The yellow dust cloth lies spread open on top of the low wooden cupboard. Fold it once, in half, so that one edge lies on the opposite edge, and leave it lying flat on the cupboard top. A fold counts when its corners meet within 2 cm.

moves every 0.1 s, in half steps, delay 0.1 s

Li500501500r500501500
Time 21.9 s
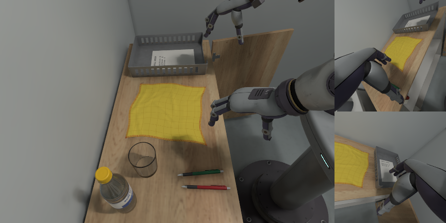C551 R545599414501600500418501557105t516488636i528615637m506616638r482616634 L540603322499600500583501444106t517512636i528385637m505384638r482384634

R489502496500496500500t500505501i500495501m500495500r500495500 L489502506500496500500t500495501i500505501m500505500r500505500
R474506491500492500500 L473504518500492500500i499505501
R455512486500486500500m500495500r500495500 L453510530500486500500m500505500r500504500
R442520483500482500500t500505501m500499500 L438516539500482500500t500495501i500503500m500500501r500502500
R431532479500478500500t500509502i500496501m500499500 L428526547500478500500t500499500i500501500m500501500
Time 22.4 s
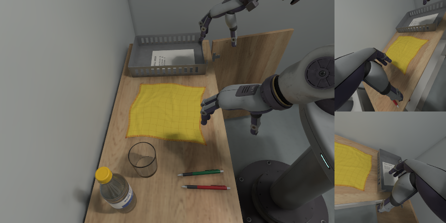C551 R538601412501600500413501550101t517493637i528610638m505611638r483611634 L532604327499600500587501450101t517507637i528390638m505389638r483389634

R426540476500476502500t500499500i500499500 L422532550500476500500
R421546473500474502500t500497499 L416538551500474500500
R419552473500474502500i500502499 L415542553500474502500t500501500
R422556475500476502500 L418544551500476502500
R428556477500476502500 L424544548500478502500
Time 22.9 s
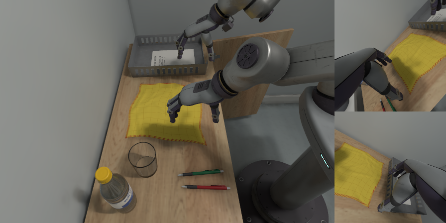C551 R518613405501600500404501529099t517494637i528609638m505610638r483610634 L511614341500600500596500471100t517507637i528391638m506390638r483390634

R439548481500480502500 L436540539500480502500
R452540485498484502500 L449532532500484502500
R467526490498490502500 L467522521500490500500
R485512497 L485510509
hold
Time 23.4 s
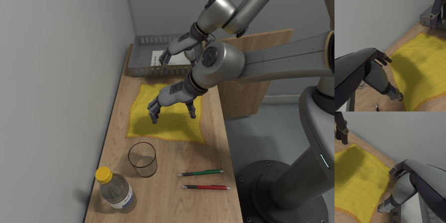C551 R505624401500600500401500515100t517493637i528609638m506610638r483610634 L497623349501600500599499485100t517507637i528391638m505390638r483390634

L500500500500500502500
hold
hold
R498502500 L498500500
R488512502 L488512500
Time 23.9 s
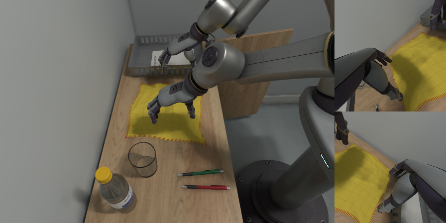C551 R504624401500600500401500515100t517493637i528609638m506610638r483610634 L497623349500600500599500485100t517507637i528391638m506390638r483390634

R476526503 L476526503
R466542505 L466544503
R464554505 L464554503
R466562505 L468564504
R474562505 L476562503
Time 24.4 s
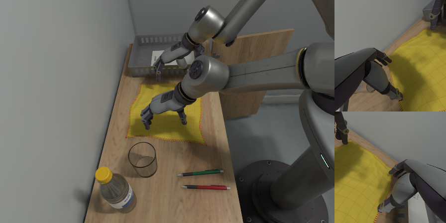C551 R497635402500600500401500515100t517493637i528610638m506610638r483610634 L490633350500600500599500485100t517507637i528391638m506390638r483390634

R484556503 L484556501
R494546501500500500500 L494546501
R498530498 L498530500
R498518500 L498516500
R500506500 L500510500
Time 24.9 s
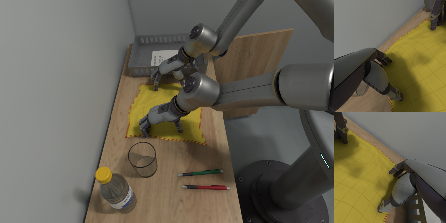C551 R494647402500600500401500515100t517493637i528610638m505610638r483610634 L487645350499600500599501485099t517507637i528391638m505391638r483390634

R500502500
hold
hold
R500506500
R500508500m500499500
R500508500 Li500499500m500498501
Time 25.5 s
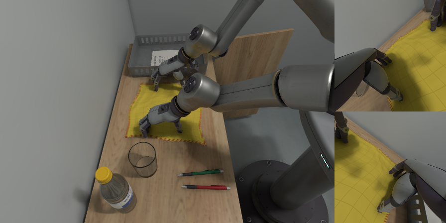C551 R494647402500600500401500515100t517493636i528609638m506610638r483610634 L487645350499600500599501485100t517507637i528391638m505391638r483390634

Rt500501501
hold
Lt499499500i500500499m500498500
Rt500502500i500497500m500497500r500497500 Lt500497500i500502500m500501500r500503500
Rt500503499i499494500m500495500r500495500 L502506500t500495500i500505500m500504500r500505500
R500506500 Lt500495500i499506500m500505500
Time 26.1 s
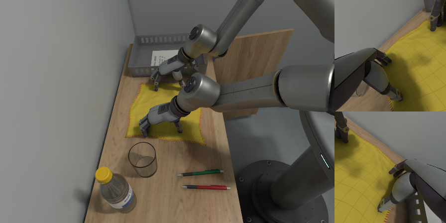C551 R494647402500600500401500515099t517494637i528609638m505610638r483609634 L487645350499600500599501485099t516507637i528391638m505391638r483390634

Rt500505500i499494500m500494500r500495500 Lt500495500r500505500
Rt500507500i499494500m500494500r500495500 Lt500495500i500505500m500505500r500505500
Rt500507500i499494500m500494500r500495500 Lt500495500i499505500m500505500r500505500
Rt500507500i499494500m500494500r500495500 Lt500495500i499506500m500506500r500505500
Rt500508500i499494500m500494500r500495500 Lt500495500i500505500m500506500r500505500
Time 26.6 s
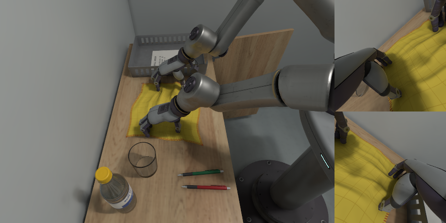C551 R494647402500600500401500515087t516498636i527600638m506603637r484602634 L487645350499600500599501485086t517499637i527399638m506394637r484398634

Rt500508501i499494500m500495501r500495500 L502504498t500495500i499505500m500506500r500505500
Rt500508501i499494500m500495501r500495500 Lt500495500i499506500m500506500r500505500
Rt500508500i499494500m500495500r500495500 Lt500495500m500505501r500505500
Rt500506500i499495500m500495500r500495500 Lt500495500i499505500m500505501r500505500
Rt501506500i500495500m500495500r500495500 Lt500495500i500505500m500505500r500505500
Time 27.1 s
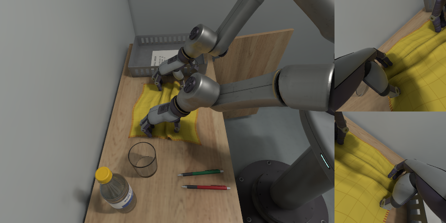C551 R494647402500600500401500515073t516505637i526591638m505597638r484594634 L487645350499600500599501485073t517493637i526406638m505401637r484406634

Rt501506500i500495500m500495500r500495500 L502506500t500495500i500505500m500505500r500505500
Rt501506500i500495500m500495500r500495500 Lt500495500i500505500m500505500r500505500
Rt500507500i500495500m500495500r500495500 Lt500495500i500505500m500505500r500505500
Ri500495500m500495500r500495500 Lt500495500i500505500m500505500r500505500
Rt500507500i500495500r500495500 Lt500496500i500505500m500505500r500505500
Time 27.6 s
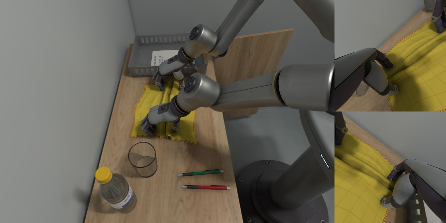C551 R494647402500600500401500515061t516509636i525584638m505590637r485587634 L487645350499600500599501485061t516487637i526413638m506407637r485413634

Ri500495500m500496500r500495500 Lt500496500i500505500m500505500r500505500
Rt501506500i500495500m500496500r500495500 Lt500496500i500505500r500505500
Rt501506500i500495500m500496500r500495500 Lt500496500i500505500m500504500r500505500
Ri500495500m500496500r500495500 Lt500496500i500505500m500504500r500505500
Rt500505501i500495500m500496501r500495500 Lt500496500i500505500m500504500r500505500
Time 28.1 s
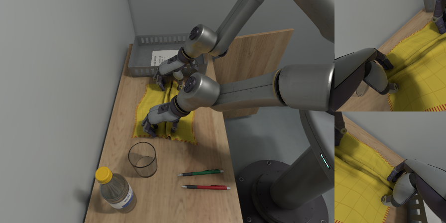C551 R494647402500600500401500515050t516515636i525578638m505584637r486579634 L487645350499600500599501485050t516482637i525420638m505413637r486421634

Rt500505501i500495500m500496501r500495500 Lt500496500i500505500m500504500r500505500
Rt500506500i500495500m500496500r500495500 Lt500495500i500505500m500504501r500505500
Rt500506500i500495500m500495500r500495500 Li500505500m500504501r500505500
Rt500507500i500495500m500495500r500495500 Lt500495500i499505500m500504500r500505500
Rt500507500i500495500m500495500r500495500 Lt500495500i499505500m500505500r500505500
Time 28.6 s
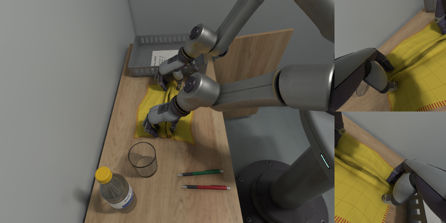C551 R494647402500600500401500515039t516518637i524571638m506578638r486571634 L487645350499600501599501485038t516477637i524426638m505419638r486429634

Rt500508500i500495500m500495500r500495500 Lt500495500i499506500m500505500r500505500
Rt500508500i500495500m500495500r500495500 Lt500495500i499506500m500504500r500505500
Rt500509500i499495500m500495500r500495500 Lt500495500i499506500m500505500r500505500
Rt501509499i499495500m500495500r500495500 Lt500495500i499506500m500504500r500505500
Rt501510499i499494500m500495500r500495500 Lt500495500i499506500m500504500r500505500
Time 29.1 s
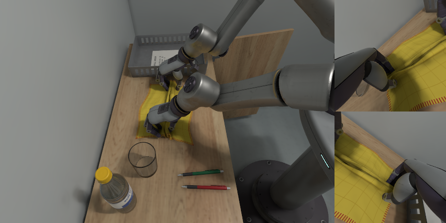C551 R495647402501600500401501515028t516522638i523563638m506570638r487563634 L487645350499600501599501485024t516471637i524434638m506425638r487437634

Rt501510499i499494500m500495500r500495500 Lt500495500i499506500m500504501r500505500
Rt500508500i499494500m500495500r500495500 Lt500495500i499507499m500504500r500505500
Rt500507500i499494499m500495500r500495500 Lt500494500i499507499m500505500r500505500
Rt500507500m500495500r500495500 Lt500494500i499506499m500505500r500505500
Rt500508499m500495500 Lt500494500i500504499m500504500
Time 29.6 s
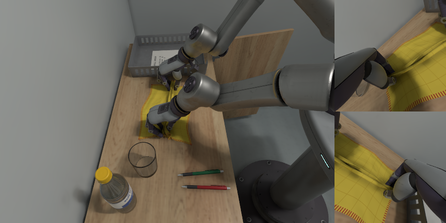C551 R494647402500600500401500515012t516531637i523556638m506563638r488556634 L487645350499600501599501485011t516464637i523442638m506432638r488443634

Rt500509499m500495500 Lt500493499m500505500
Rt500510499m500495500 Lt500491499i500503499m500505500
Rt500504499m500495500 Lt500496499m500505500
Rt500506499m500499500 Lm500505500
Rt501511497i500495498m500499499 Lm500505500
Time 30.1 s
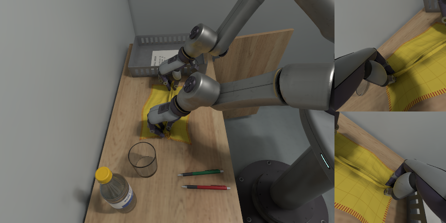C551 R495647402500600500401500515003t516535638i523553638m506555638r488552634 L487645350500600501599500485003t516461638i523444638m506440638r488448634

Rt501517496i499493497m500498498 Lm500505500
R498508500t502519495i499491497m500497498 L500506498m500505500
R498500500 L500498498t500492498m500500499
R498488502 L500486498t501487497i499506498m500501499
R500468502 L502468500t501482495i499509497m500502498
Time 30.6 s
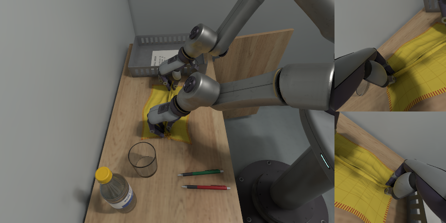C551 R495647402500600500401501515000t516538637i523553638m505554637r488552634 L487645350500600500599500485001t517462638i523445638m506445638r488448634

R504448501 L504450499t501482494i499510496m500504498
R512432500 L512432500
R524424499 L526424497500500498500
R543422500499498496500 L546420497499498496500i499511496
R561430498501496494500 L562430496499498494500
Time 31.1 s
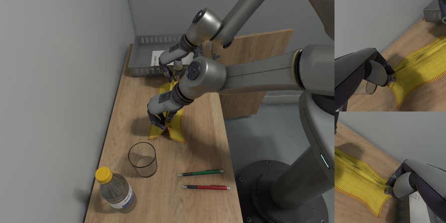C551 R497632402500600500401500515000t516538637i523553638m505554637r488552634 L490630350500600501599500485000t517460638i523444638m506444638r488448634

R575444498500496492500 L581444496496496493500
R583462498500496488500 L591460494498496488500
R589476497500496488500 L597474495498494488500
R591486496500494488500 L600484493498494488500
R591498498497494486500 L601496495497496486500
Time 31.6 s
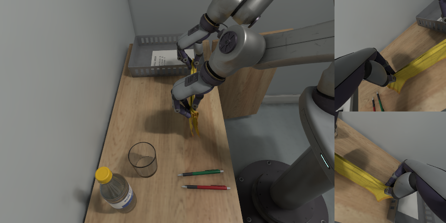C551 R517619401507600499401507511000t516538637i523553638m506554637r488552634 L512616349507600500599493489000t517460638i523444638m506444638r488448634

R593508496498496488500 L601506495498496488500
R593518496500498490500 L599518495498496490500
R589528497500498492500 L593526494498498492500
R575540500 L578538495
R555546499 L556546495
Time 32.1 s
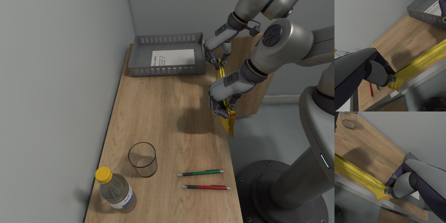C551 R542621400516599499402516507000t516538637i523553638m506554637r488552634 L539619348516599499598484493000t517460638i523444638m506444638r488448634

R531546500 L530546496
R512540500500500498500 L512538498502500498500
R502524500 L502524498
hold
R500504502
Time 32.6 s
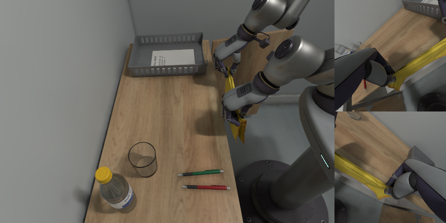C551 R550630400517599499402517507000t516538637i523553638m505554637r488552634 L547628348517599499598483492000t517460638i523444638m506444638r488448634

L500502500
hold
hold
hold
hold
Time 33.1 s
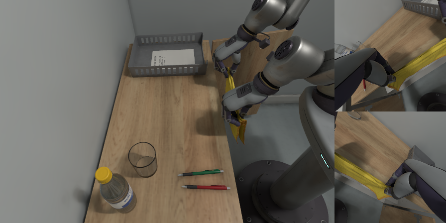C551 R550631400517599499402517507000t516538637i523553638m506554637r488552634 L547628348517599499598483492000t517460638i523444638m505444638r488448634

hold
hold
hold
hold
hold
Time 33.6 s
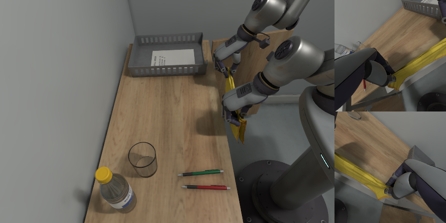C551 R550631400517599499402517507000t516538637i523553638m506554637r488552634 L547628348517599499598483492000t517460638i523444638m506444638r488448634

R478504502500500498500 L478506500499500496500
R454510503499500494500 L453510501499500494500
R429516504500500492500 L429518502498500492500
R417520504500500490500 L417522502498500490500
R405528506500500488500 L403530505500500488500
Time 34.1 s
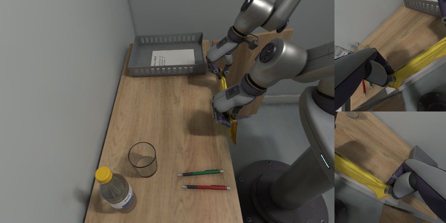C551 R542632400521598498402521507000t516538637i523553638m505554637r488552634 L539630348521598499598479492000t517460638i523444638m506444638r488448634

R400532507500500488500 L397534504500500488500
R393536507502500487500 L391540503498500488500
R399536505502500487500 L397540504498500488500
R411532505500500490500 L409538504498500490500
R429524504499500494500 L427530502498500492500
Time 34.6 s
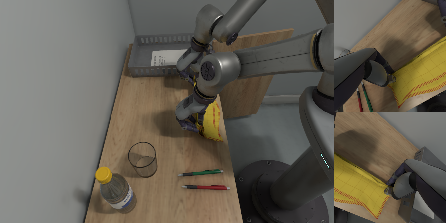C551 R516641401533594498406533507000t516538637i523553638m506554637r488552634 L513638349532595498594467493000t517460638i523444638m505444638r488448634

R447516502499500496500 L447520500499500494500
R464512503501500496500 L464514501
R482504503 L480506500500500500500
L494502499
hold
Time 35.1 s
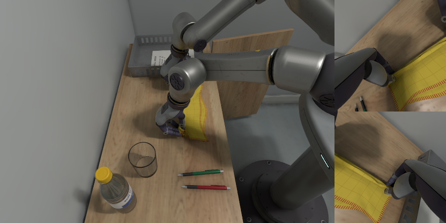C551 R504646402538592497408538507000t516538637i523553638m506554637r488552634 L500643350537593497593463493000t517460638i523444638m506444638r488448634

L500500500500500500500
hold
hold
R498498500i499491497r500501500 L498500498t501483494i499510496r500499500
R496496501t501505498i500503501m500508501r499510502 L496498499t500494498i500499500m500493501r499490502
R494496501t500486500i502525503m500524502r497530503 L494496499t500516500i502477502m500476501r498475503
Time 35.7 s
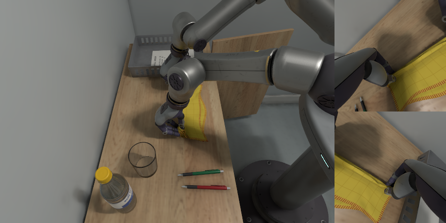C551 R503645402537593497408538507000t516538637i523553638m506555637r488553634 L500643350537593497593463493000t517460637i523444638m506444638r488447634

R494496501500500502500t500472500i504539501m500534502r496539500 L494494499500500502500t500531500i503467501m500464501r497464501
R492494500501500504500t500470500i503534499m500525500r497531498 L492494500501500504500t500532500i503470500m500473500r497466498
R492494500499500504500i503526498m500514499r499514497 L492494502501500504500i502483498m500486499r498481497
R490496500499500504500i502516497m500514498r499506498 L492496502501500504500i501486497m500490498r499492498
R490494500501500506500i501512498m500508499 L490492502499500506500i501488497m500491498
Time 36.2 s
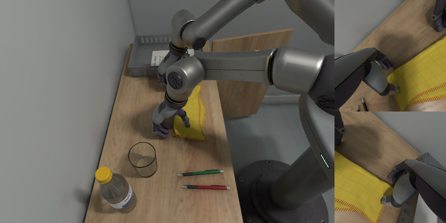C551 R501644402535594497407535507064t516509637i526591639m505588638r484593634 L498642350535594498593465493064t517491637i526411639m505410638r484406634

R491486498502500508500i501507498r500502500 L490484500500500508500i501495499m500496500
R492476500500500510500i500498500 L490478502502500510500i500501501
R492462500500500512500i499495501m500499500 L492464502502500512500i500504501m500502501
R494450501501500516500 L494450501501500516500
R500436500502500520500i500497501 L500436500502500520500
